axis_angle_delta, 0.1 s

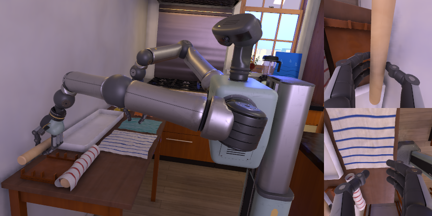R 471 -257 172, -1 1 -100, -100 -1 1, 40, tips 0 -30 145, 23 28 147, 0 28 146, -23 28 146. L 782 26 101, 42 0 -91, 91 0 42, 29, tips 0 24 144, 23 -23 146, 0 -23 146, -23 -23 146. Base. Camera 210 829 545, 12 -96 -27, -99 -14 8

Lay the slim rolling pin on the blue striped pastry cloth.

right position: 0.0 0.1 0.0; gripper: 3.9; thumb: 0.0 0.0 0.0; index: 0.0 0.0 0.0; middle: 0.0 0.0 0.0; ring: 0.0 0.0 0.0
left position: -2.5 -0.2 1.4; rotation: 0.02 1.00 0.00 3.7; gripper: 1.4; thumb: 0.0 -2.0 -0.8; index: 0.0 1.1 -0.4; middle: 0.0 1.0 -0.3; ring: 0.0 1.2 -0.3
base: 0.0 0.0 0.0
